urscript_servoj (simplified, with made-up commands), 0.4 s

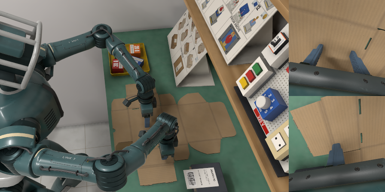R joints 102 28 -113 82 104 -74 50, 531 -149 864, 0 1 -100, 1 100 1, 0. L joints 95 22 -107 87 96 -76 63, 494 79 835, 1 0 -100, 1 100 0, 72. Torso joints 317. Base. Camera 344 -842 1946, 11 69 -72, 99 -15 0
right: servoj([1.7867, 0.4917, -1.9742, 1.4227, 1.8145, -1.3000, 0.8725])
right: rq_move(255)
left: servoj([1.6654, 0.3909, -1.8622, 1.5145, 1.6720, -1.3192, 1.0921])
left: rq_move(89)
set_torso([0.317])
set_base([0.000, 0.000, 0.0000])

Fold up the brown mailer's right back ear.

right: servoj([1.6904, 0.3931, -1.9821, 1.0818, 1.8435, -1.3006, 0.6447])
left: servoj([1.6497, 0.3920, -1.8692, 1.5094, 1.6652, -1.3027, 1.0873])
set_torso([0.315])
